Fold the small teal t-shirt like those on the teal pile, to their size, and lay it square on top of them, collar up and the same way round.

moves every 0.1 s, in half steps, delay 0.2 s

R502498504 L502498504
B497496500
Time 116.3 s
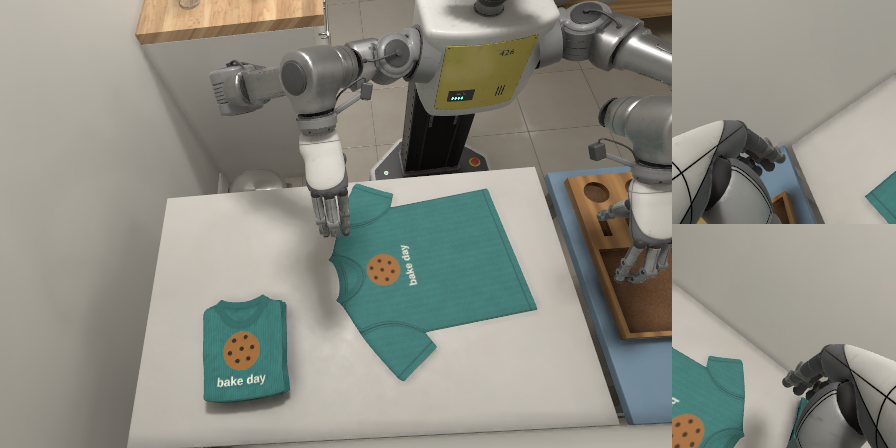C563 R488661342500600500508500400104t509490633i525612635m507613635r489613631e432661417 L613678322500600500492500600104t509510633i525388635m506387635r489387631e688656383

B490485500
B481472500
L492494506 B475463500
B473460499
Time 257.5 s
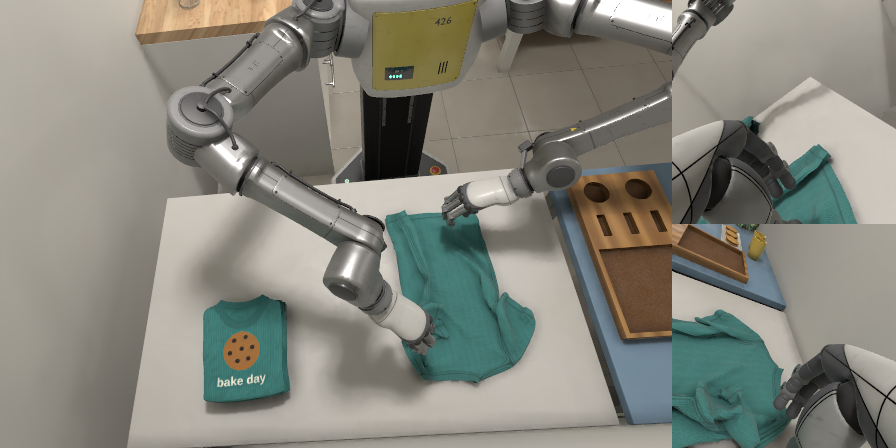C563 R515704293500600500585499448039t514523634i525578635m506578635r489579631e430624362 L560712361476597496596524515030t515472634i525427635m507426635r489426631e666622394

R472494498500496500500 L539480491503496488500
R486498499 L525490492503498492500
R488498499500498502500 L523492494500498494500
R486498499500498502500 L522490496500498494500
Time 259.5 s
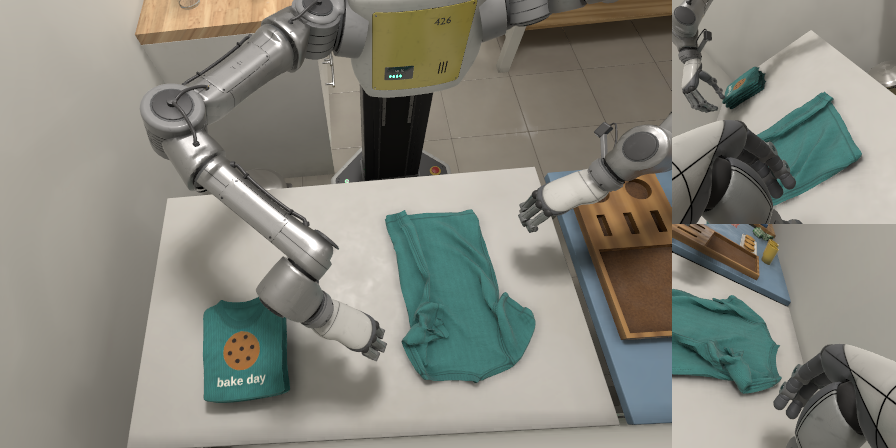C563 R494702289501600500590499457040t514523634i525579635m507579635r489579631e421628367 L594700350501600500597500525030t515472634i525427635m507426635r489426631e664598407

R535500509500516502500i500501500r500501500
R549502510500522500500e531476484
R561504511500528500500
R569506512500532500500
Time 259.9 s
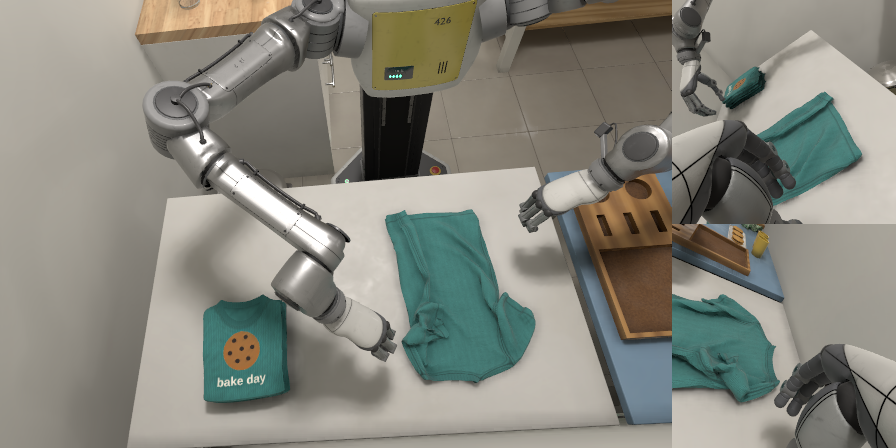C563 R500703290500600500586500449045t514521634i525581635m507581635r489582631e423626366 L594700350501600500597499525030t515472634i525427635m507426635r489426631e663598407

R573510514500534500500
R573514514498534500500
R569516514498534498500
R563518513498536498500
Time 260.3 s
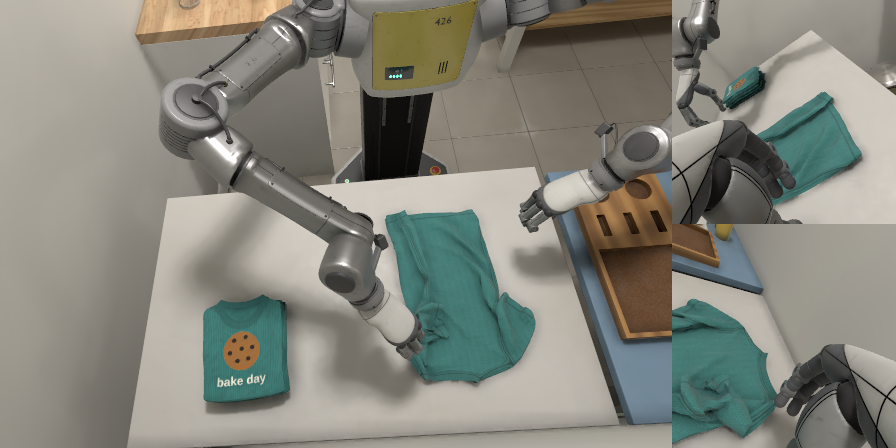C563 R517705293499600500569501427045t514520634i525581635m507582635r489582631e433623360 L595700350501600500597500525030t515472634i525427635m507426635r489426631e663598407

R557518511498534498500
R555520510500534500500
R551522510500534500500e556528474
R547526512498534500500
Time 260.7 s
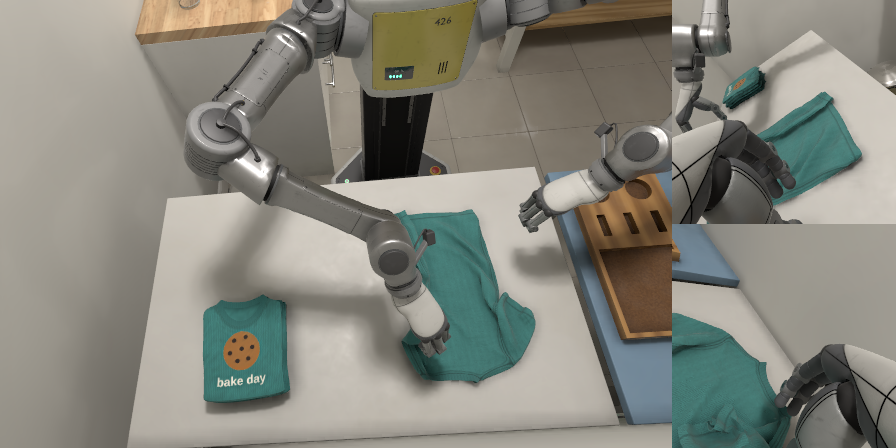C563 R531710295499600500547501412045t514520634i525581635m507582635r489582631e442631355 L594700350501600500597500525030t515472634i525427635m507426635r489426631e663598407

R545532512498534500500
R539538509500532500500
R527540508500524500500
R516538505500514500500
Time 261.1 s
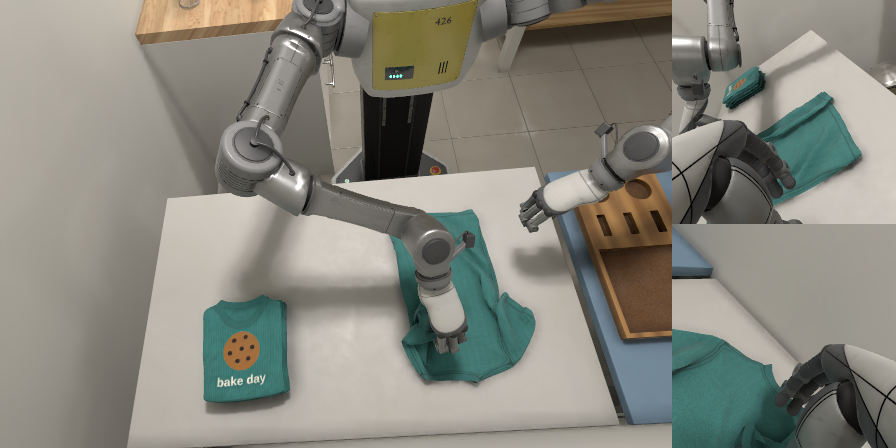C563 R541717297499600501523501403045t514520634i525581635m507582635r489582631e454638350 L595700350501600500597500525030t515472634i525427635m507426635r489426631e663598407

R506538504500506500500
R498534502e510524497
R496528502e508518497
R498522504
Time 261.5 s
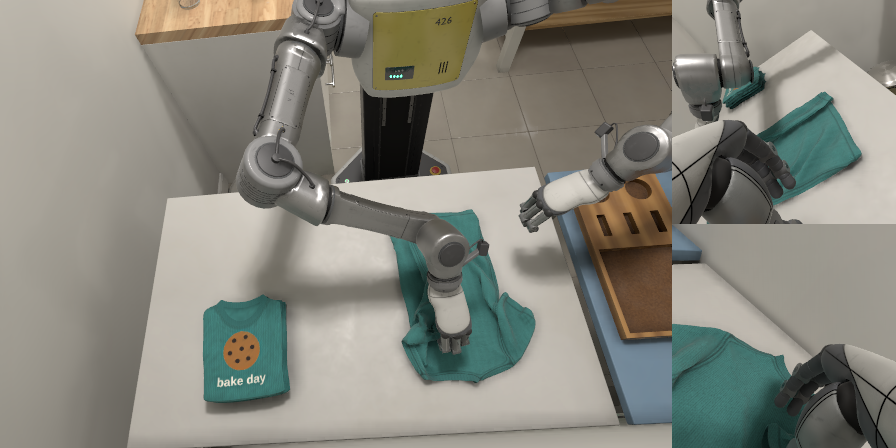C563 R543725297499600501517501401045t514520634i525581635m507582635r489582631e458644349 L595700350500600500597500525030t515472634i525427635m507426635r489426631e663598407

R498516502
R498508502
R498502502
hold
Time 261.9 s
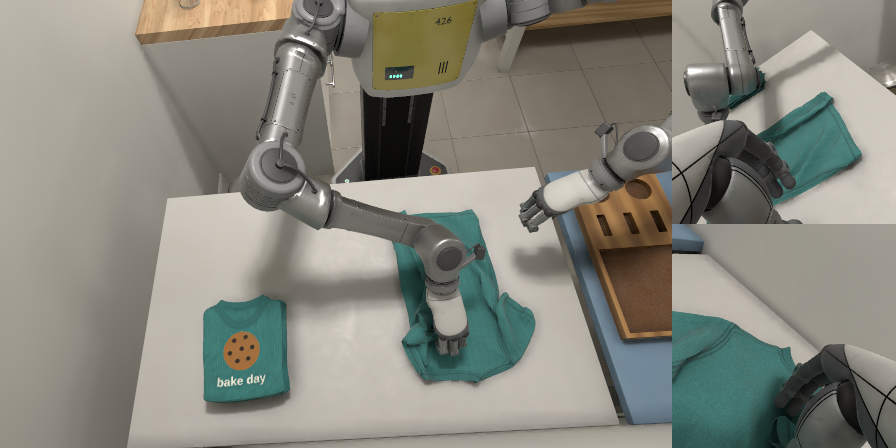C563 R543729297499600500517501401045t514520634i525581635m507582635r489582631e459647349 L595700350500600500597500525030t515472634i525427635m507426635r489426631e664598407

hold
R494500502t500501500i500499500m500499500r500499500
R492500501t501504500i500496500m500496500r500496500
R494500502t501508500i500492500m500493500r500492500
Rt502510500i500490500m500490500r500490500
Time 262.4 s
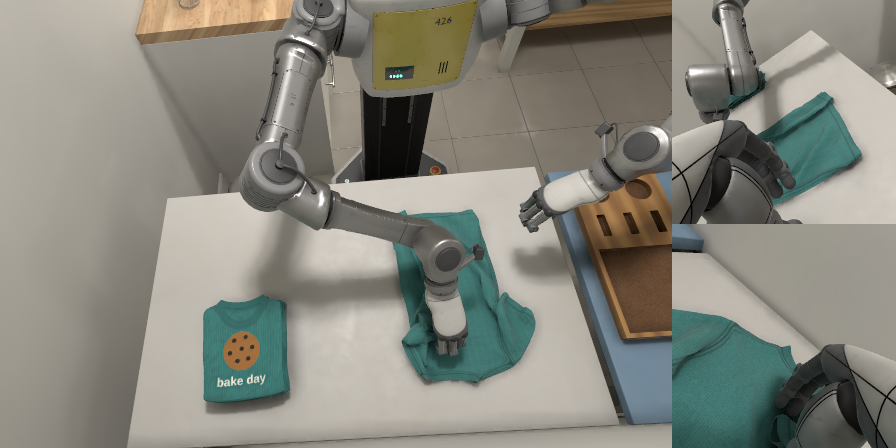C563 R543730297499600500517501401044t514521634i525580635m507581635r489581631e459647349 L595700350500600500597500525030t515472634i525427635m507426635r489426631e664598407

Rt501504500i500495500m500495500r500495500
R498498502t500503500i500496500m500495500r500496500
Rt500505499i500496499m500498499r500496500
Rt502522493i499487496m500493498r500494500
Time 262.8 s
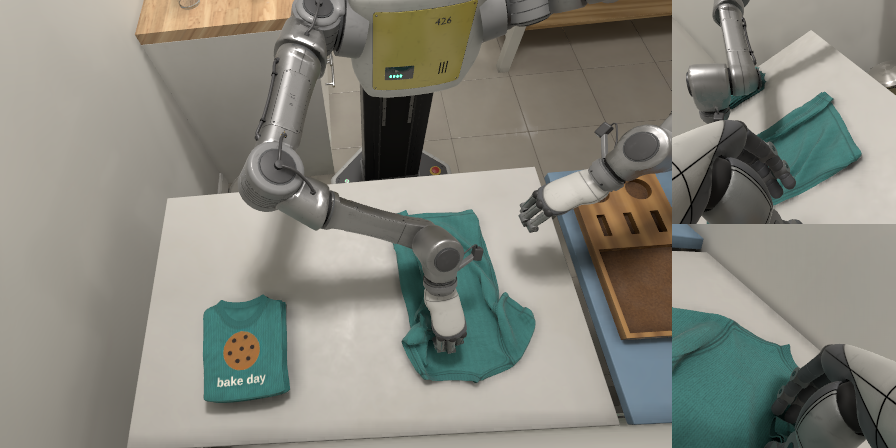C563 R542730297499600500517501401026t515529634i525571636m506571635r489572631e458647349 L595700350500600500597500525030t515472634i525427635m507426635r489426631e664598407

Rt504535486i498480493m500490496r500495500
Rt503532485i498481493m500489496r500496500
Rt502524487i497483493m499491497r500496500
Rt501520489i496482492m499492498r500496500
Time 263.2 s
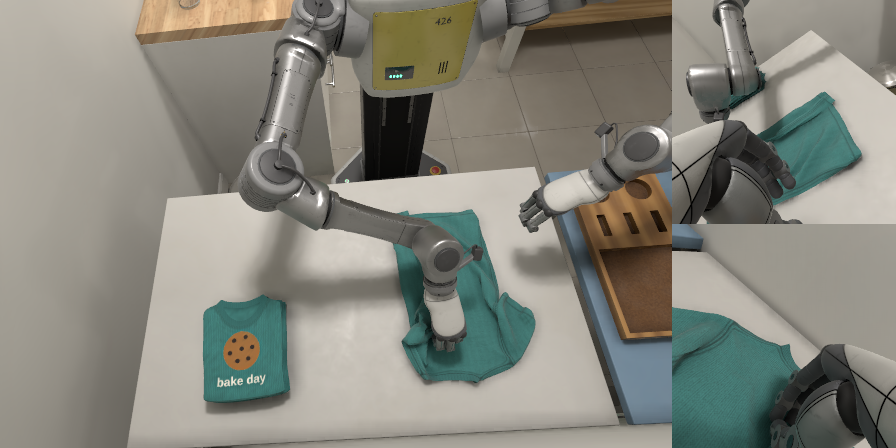C563 R542730297499600500517501401000t520553627i525560633m507562632r489565631e458647349 L595700350500600500597500525030t515472634i525427635m507426635r489426631e664598407

Rt501520488i497480491m500492497r500496500
Rt501521488i499478490m500492497r500496500
Rt502522488i502477490m500492497
Rt502522488r500498500
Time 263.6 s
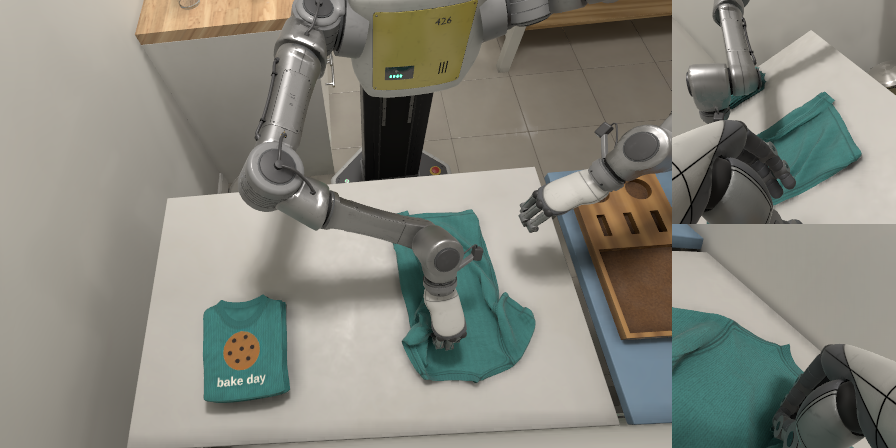C563 R542730297499600500517501401000t520554627i521561634m506559632r489560632e458647349 L595700350500600500597500525030t515472634i525427635m507426635r489426631e664598407

Rt502522487i494478490m500490496r500498500
Rt502523486r500497500
Rt502523486i494477489m500490496
Rt502524485i495475488m500490495
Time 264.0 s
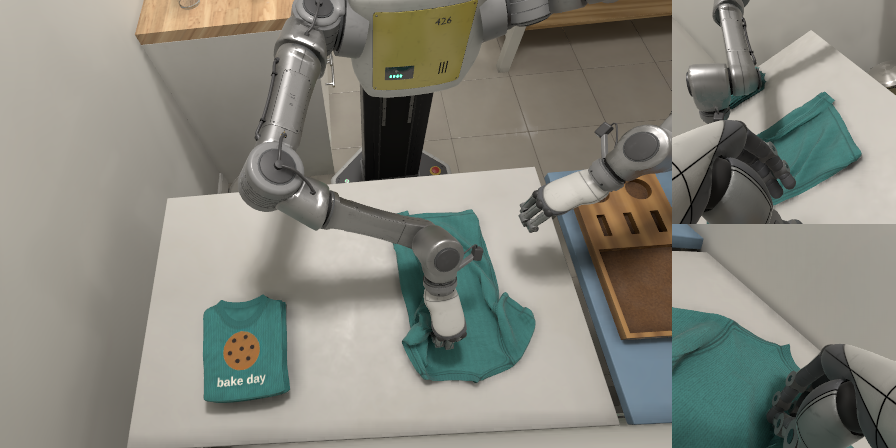C563 R542730297499600500517501401000t520555627i525560635m506559633r489557632e458647349 L595700350500600500597500525030t515472634i525427635m507426635r489426631e664598407

Rt502524485m500489495r500499500
Rt502524485
R496492502500498498500t502525485r500499500
R494482502500496498500t502525485m500489495
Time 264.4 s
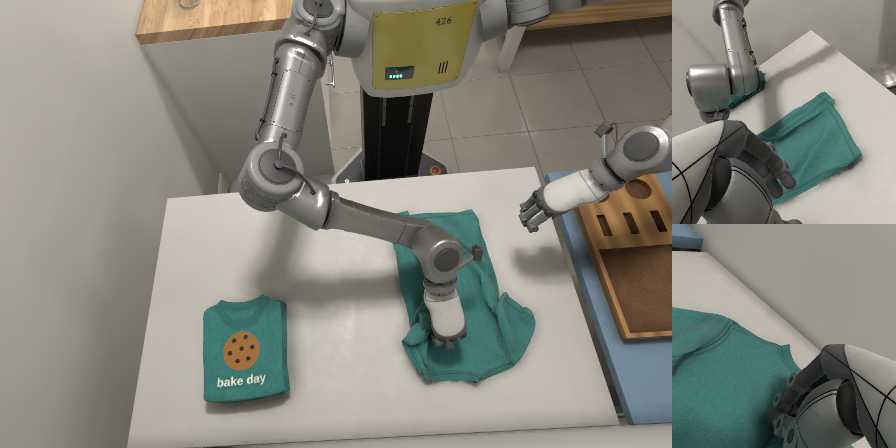C563 R542730297499600500517501401000t520555628i526559635m506558634r489555632e458647349 L595700350500600500597500525030t515472634i525427635m507426635r489426631e664598407

R490472499498492500500t502525485r500499500
R486462497498488500500t503525485i494475488
R482454497500482498500t503526484m499488494e471462508
R474448494500478498500t503526484r500499500
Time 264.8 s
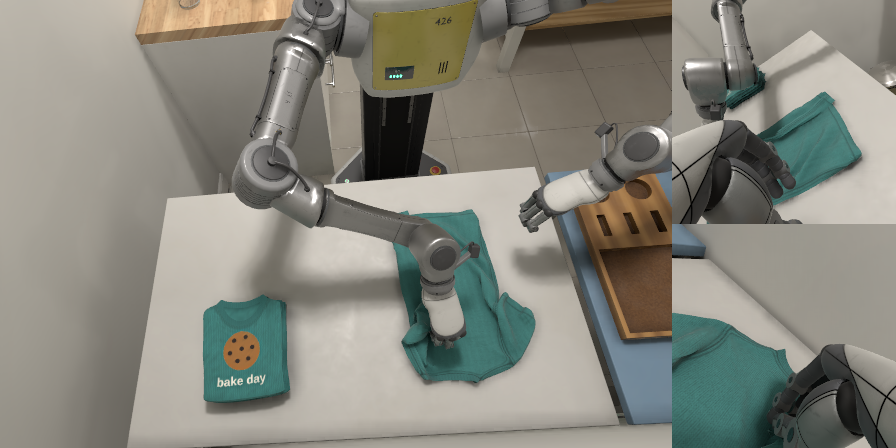C563 R541725296500600500523500403000t520555628i526559635m506559634r489554632e455644350 L595700350500600500597500525030t515472634i525427635m507426635r489426631e664598407

R469448491500476500500t503526484i494474487
R465450487500474500500t503526484i494473487m501489495
R459456485500474500500t503526484r500499500
R453460484500474500500t503526484
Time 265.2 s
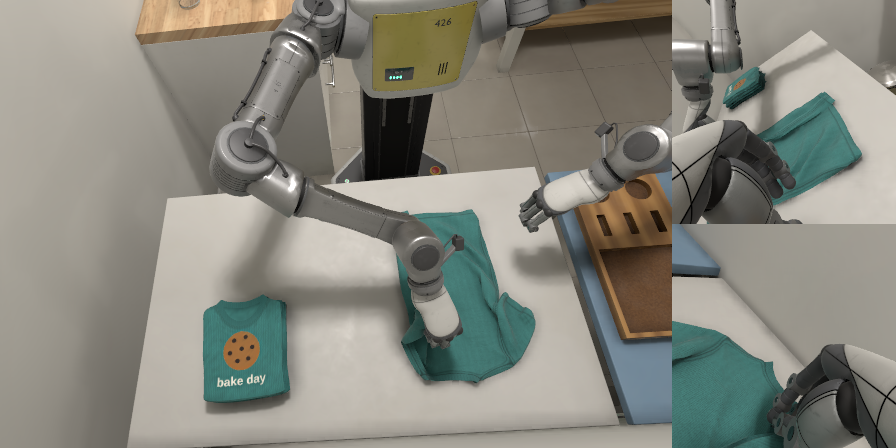C563 R535714294500600500540500408000t520556629i527560636m505556634r489554632e446634353 L595700350500600500597500525030t515472634i525427635m507426635r489426631e663598408

R453460482500474498500t503527483i493473486m499488494r500499500e473458516
R453464482502476498500t503527483r500499500
R459468483500482500500t503527483i493472486
R465476487500488500500t503526483
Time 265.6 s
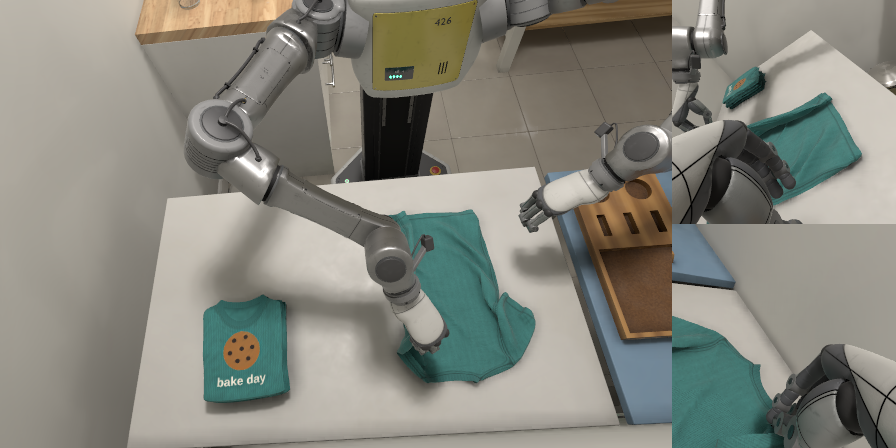C563 R525706290501600500557500418000t520556629i526560636m504553633r489552632e439625357 L594700350500600500597500525030t515472634i525427635m507426635r489426631e664598407

R475482490500492500500t503526483
R482488495500494500500t503526483
R490494499t503526483
Rt503526483
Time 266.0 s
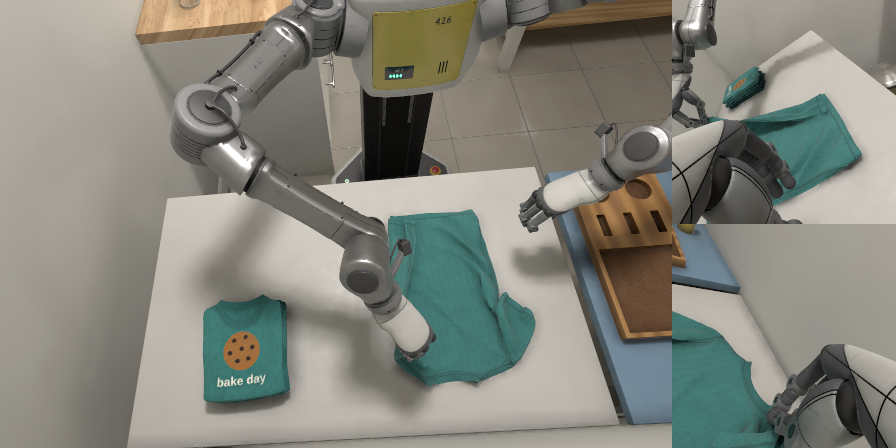C563 R519702287501600500563499423000t520557629i526561636m504549631r489551631e436621359 L594700350500600500597500525030t515472634i525427635m507426635r489426631e664598407

R500498502t503526483
Rt503526483
Rt503526483
Rt503526483
Rt503526483
R506500504t503526483
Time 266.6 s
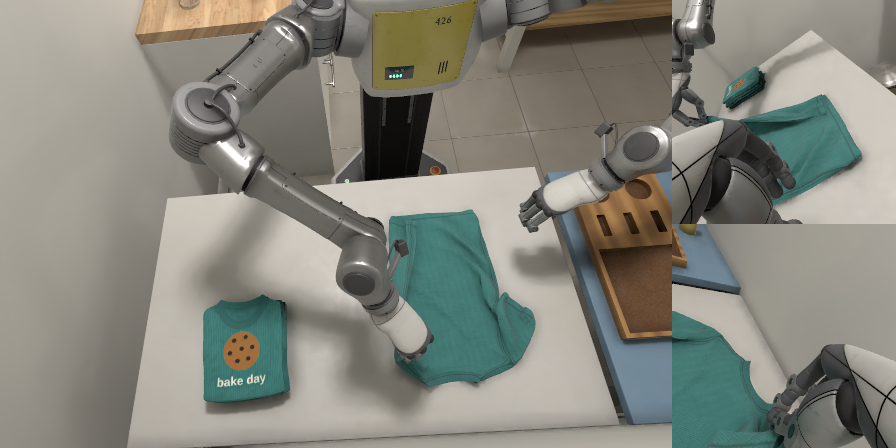C563 R519702287501600500563500423000t520557629i526561636m504549631r489551631e436621359 L594700350500600500597500525030t515472634i525427635m507426635r489426631e664598407

R514502505500502502500t503526483
R523504508500504502500t503526483
R531504511500506500500t503526483
R539510511500508500500t503526483
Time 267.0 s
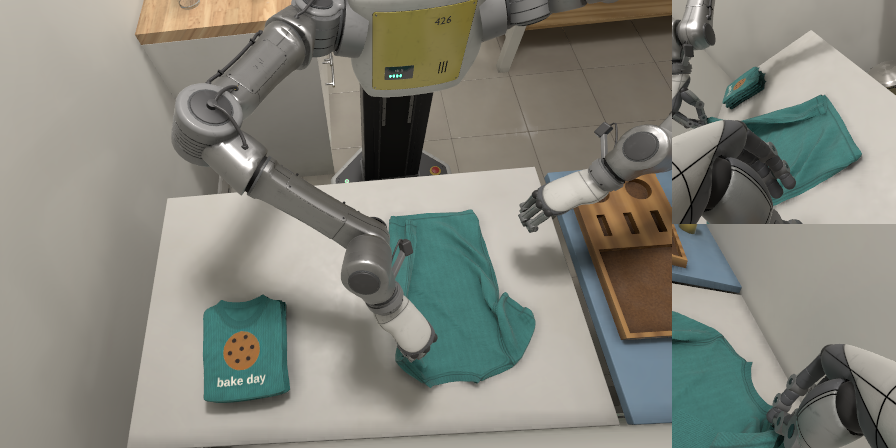C563 R522702288500600500562500422000t520557629i526561636m504549631r489551631e438622358 L594700350501600500597500525030t515472634i525427635m507426635r489426631e664598407

R545514512498510502500t503526483
R547518512498512500500t503526483e540520481
R547524512500514500500t503526483
R545528510500514500500t503526483m501496498
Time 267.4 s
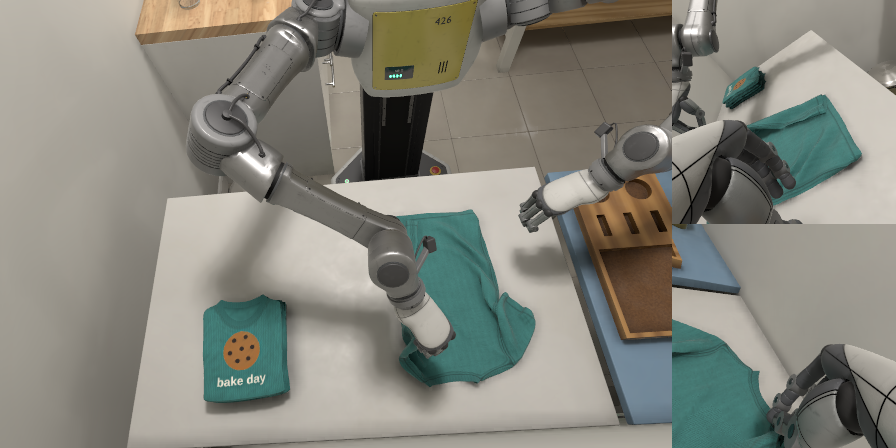C563 R531706290500600500556500417000t520557629i526561636m504549631r489551631e445625355 L595700350501600500597500525030t515472634i525427635m507426635r489426631e663598407

R541532509500514500500t503526483
R537536509500514500500t503526483
R533540509498512500500t503527483m501495497
R528544506498510500500t503527483
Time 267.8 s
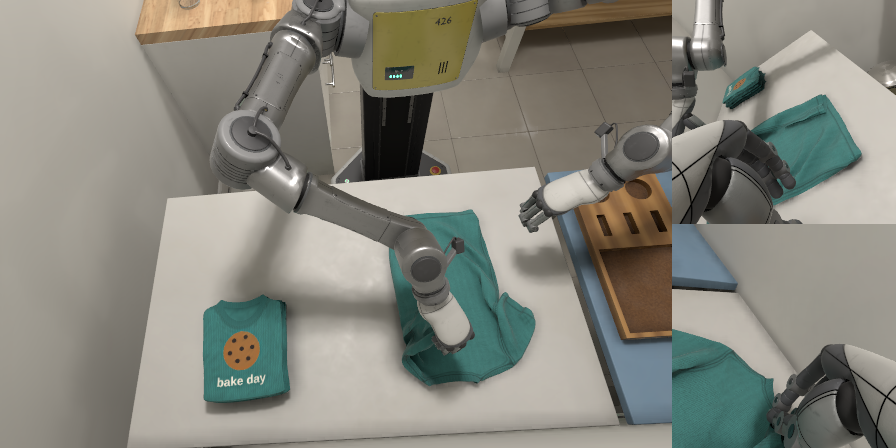C563 R541713291499600501547501412000t520557629i526561636m505550632r489552632e453632351 L595700350500600500597500525030t515472634i525427635m507426635r489426631e663598407

R522546506500510498500t503527483
R518540505500508498500t503527482i493470485r500499500e529536492
R514534505t503527482m500493496e524528496
R508524503498504500500t503527482e514522495
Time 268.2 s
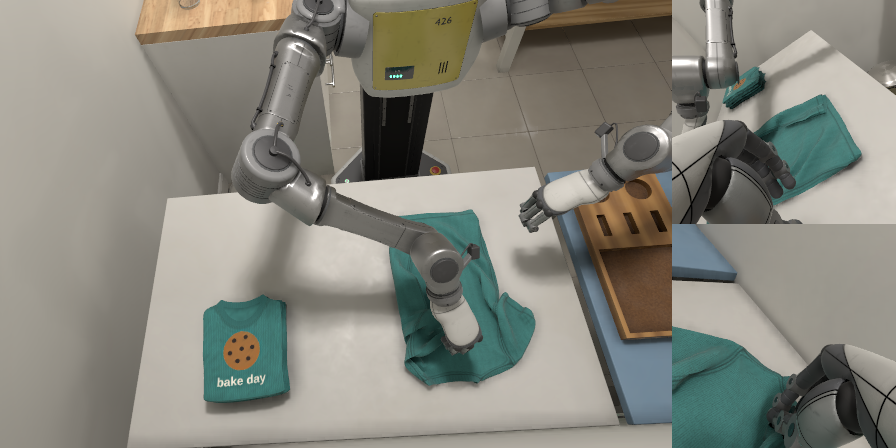C563 R546722292500600501541501409000t520557629i526561637m506551632r489552632e458639349 L595700350500600500597500525030t515472634i525427635m507426635r489426631e663598407

R502518504t503527482
R500504502t503527482
Rt503527482
Rt503527482
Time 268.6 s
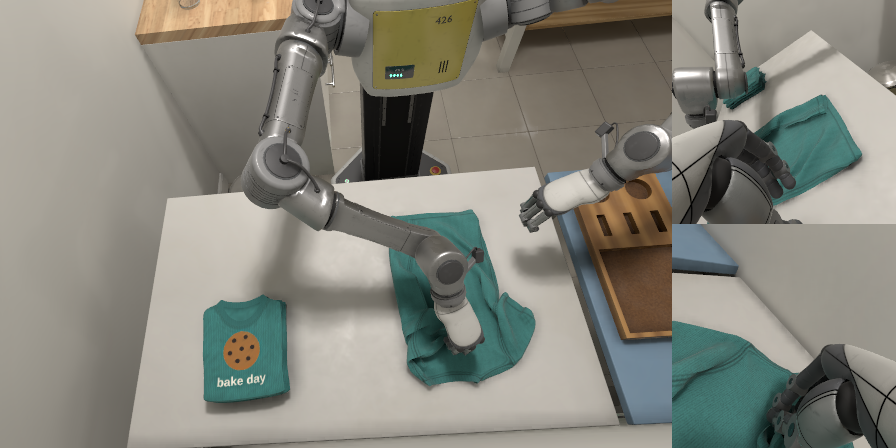C563 R548727292499600500539500408000t520557629i526561637m506551632r489551632e461644349 L595700350500600500597500525030t515472634i525427635m507426635r489426631e664598407

Rt503527482
Rt503527482
Rt503527482 Le500512502
R500500502t503527482
R504502504t503527482
R508500505t503527482
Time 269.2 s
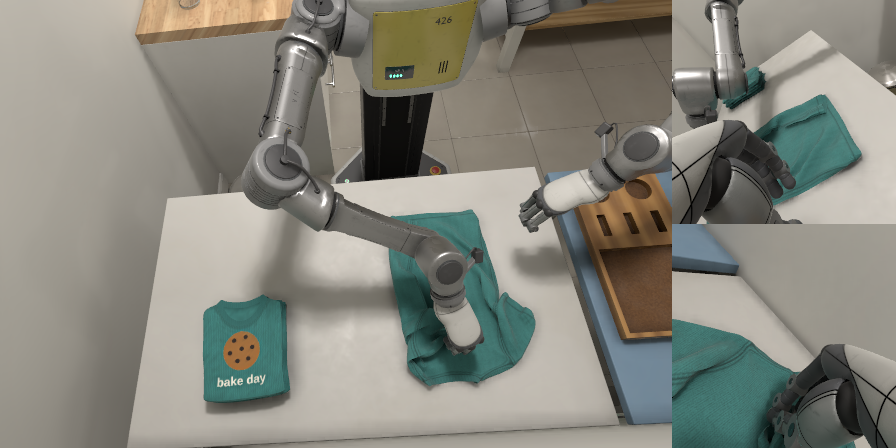C563 R548727292500600500539500408000t520557629i526561637m506551632r489551632e461644349 L595700350500600500597500525030t515472634i525427635m507426635r489426631e664598407

R507504507t503527482
R507504507t503527482
R507504507t503527482
R506502504500500498500t503527482
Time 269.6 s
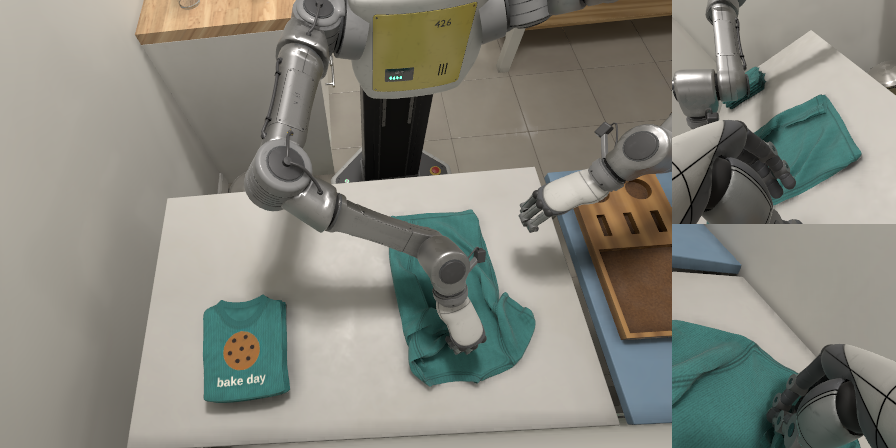C563 R550728293499600500539500408000t520557629i526561637m506551632r489551632e462646348 L595700350500600500597500525030t515472634i525427635m507426635r489426631e664599408

Rt503527482
Rt503527482
Rt503527482
Rt503526482i493473487
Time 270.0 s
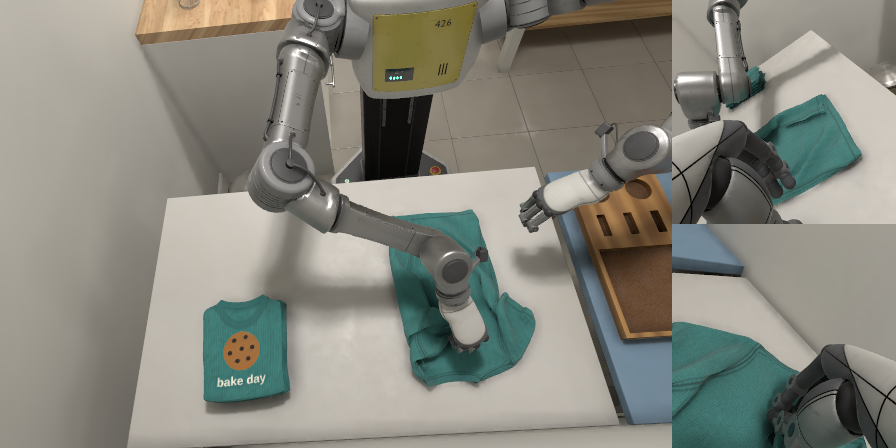C563 R551729293500600500539500408000t520557629i526561637m506551632r489551632e463646348 L595700350500600500597500525030t515472634i525427635m507426635r489426631e664599408

Rt502521486m500495497r500502500
Rt499503497i496488494m500505500r500509500
Rt496482505i497504499m500514503r500513500
Rt495476506i498508500m501517504r500516501
Rt495470507i499505499m501520505r500510500
Rt494466507m501521505
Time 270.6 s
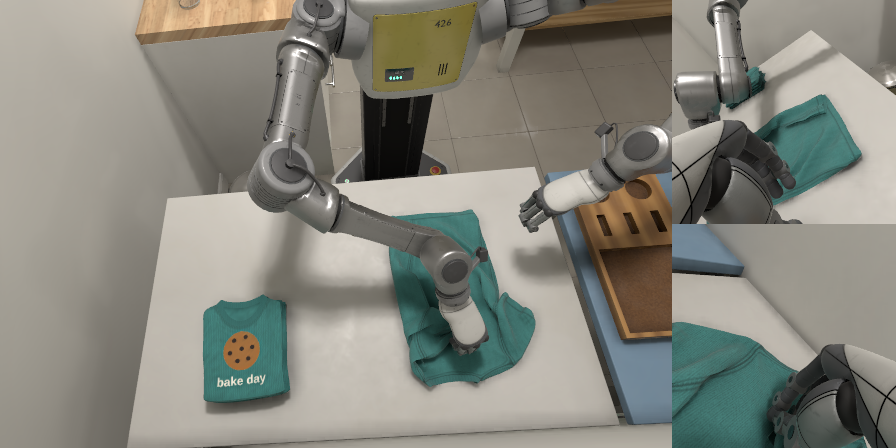C563 R551729293500600500539500408000t520557628i526565636m506553631r489562631e463646348 L595700350500600500597500525030t515472634i525427635m507426635r489426631e664599408

Rt493464508m502523506
Rt498487502m501507502
R498496504t500502500i500503501m500499500r500503500
R498492504t501504499i500507500m499500499r500507500
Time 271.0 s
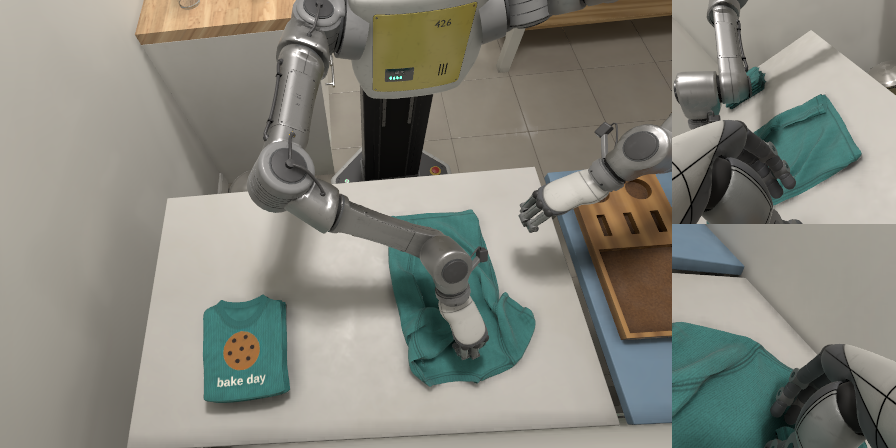C563 R551729293500600500539500408033t514523635i525568635m507575636r489569631e463646348 L595700350500600500597500525030t515472634i525427635m507426635r489426631e664599408

Rt500499499i500509500m499504499r500509500
hold
hold
hold
